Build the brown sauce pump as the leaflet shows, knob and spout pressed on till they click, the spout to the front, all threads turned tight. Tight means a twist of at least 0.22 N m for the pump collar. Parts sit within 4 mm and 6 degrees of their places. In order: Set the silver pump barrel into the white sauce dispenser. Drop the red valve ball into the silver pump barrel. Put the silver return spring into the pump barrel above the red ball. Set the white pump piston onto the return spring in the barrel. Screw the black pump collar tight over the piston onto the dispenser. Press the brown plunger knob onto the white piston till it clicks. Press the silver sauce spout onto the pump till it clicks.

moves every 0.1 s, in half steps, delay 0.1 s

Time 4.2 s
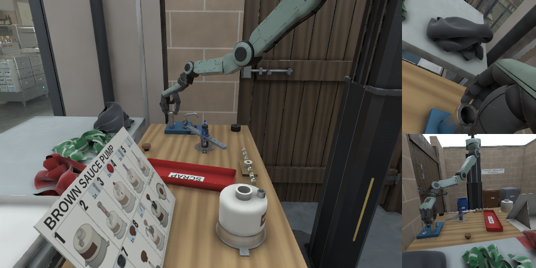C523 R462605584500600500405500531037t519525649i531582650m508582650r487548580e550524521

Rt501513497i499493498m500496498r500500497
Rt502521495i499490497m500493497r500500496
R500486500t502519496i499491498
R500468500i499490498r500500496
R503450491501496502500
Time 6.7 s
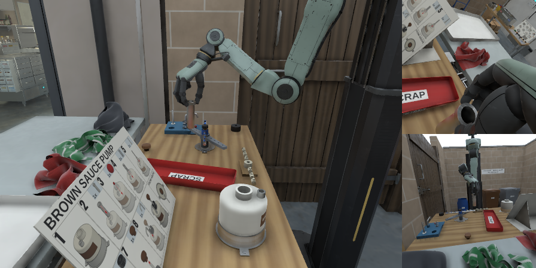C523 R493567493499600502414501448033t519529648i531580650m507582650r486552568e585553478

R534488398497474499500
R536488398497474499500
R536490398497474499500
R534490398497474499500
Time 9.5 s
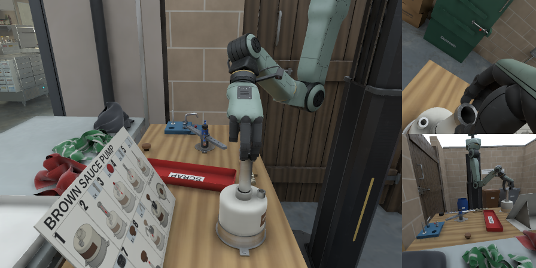C523 R530573391501600499487499401033t519529648i531580650m507582650r486552568e594554464

R500544500
R500554500
R500558500
R503556501
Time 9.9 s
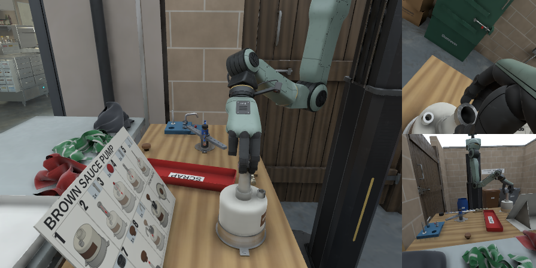C523 R530584391501600499487499401033t519529648i531580650m507582649r486552568e597554466

R503554501
R500546500
R500534500
R500524500
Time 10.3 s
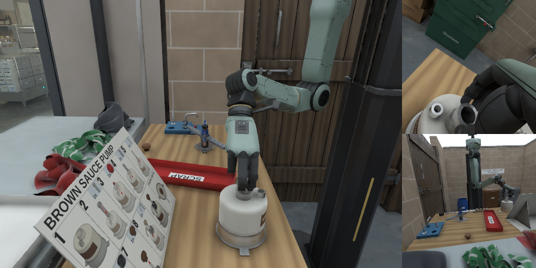C523 R530595391501600499487500401033t519529648i531580650m507582649r486552568e600554468

hold
hold
R501500502
hold
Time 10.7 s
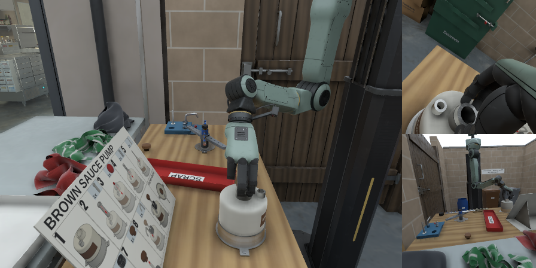C523 R530597391501600499487499401033t519529648i531580650m507581649r486552568e600555468

Rt503518495i498489497m500492497
Rt501506499i499496499m500497499
R500500500t500499500i500501500m500501500
R500500500500502500500
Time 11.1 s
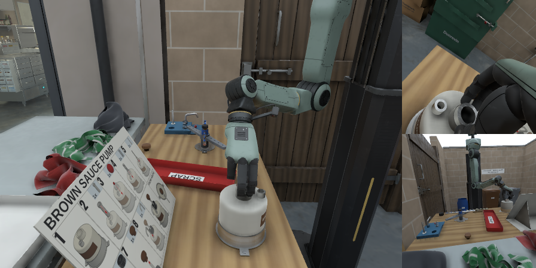C523 R530597391501600499487499401035t519528649i531581650m507582649r486552568e600554468

Ri500501500m500501500
Rt500499500m500501500
R500498500t500498500i500503500m500503500
R500488500t500494500i500509500m500507500r500498503
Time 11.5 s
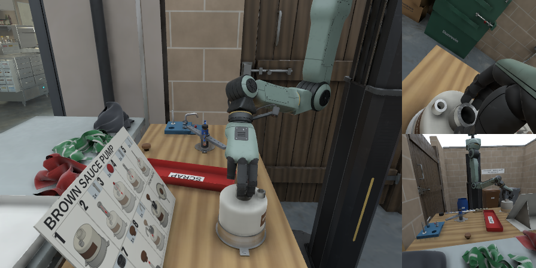C523 R530597391501600499486499401039t519526649i531583650m507584650r486552568e600555468

R500474500t500493500i500510499m500508500r501497507
R500462500t500496500i500506499m501505500r501497508
R500458500r500499507
R500464500r500499505
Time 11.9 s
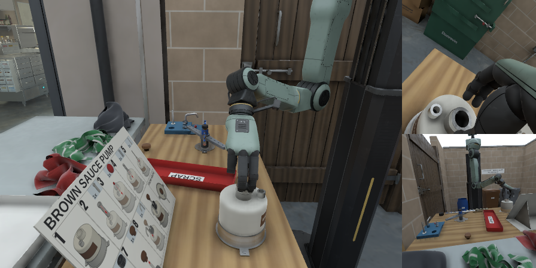C523 R530590391500600499486499401053t519520649i531592650m508592650r487549576e599554468

R500474500r500500503
R500486500r500500502
hold
hold
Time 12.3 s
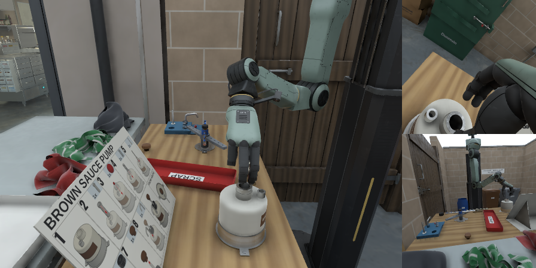C523 R530586391501600499486499401053t519520649i531592650m508592650r486549580e598554467

hold
B500500495
B500500486
B500500475
R499500503500502500500 B500500466
